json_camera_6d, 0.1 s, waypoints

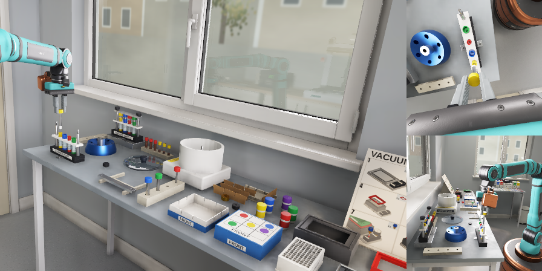R -626 -111 1443, -10 96 26, -59 16 -79, 22. Camera 533, 10 -96 -26
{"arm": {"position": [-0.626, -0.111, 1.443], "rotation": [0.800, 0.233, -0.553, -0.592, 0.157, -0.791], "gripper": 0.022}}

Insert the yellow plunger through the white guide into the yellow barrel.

{"arm": {"position": [-0.628, -0.099, 1.447], "rotation": [0.800, 0.233, -0.553, -0.592, 0.157, -0.791], "gripper": 0.000}}
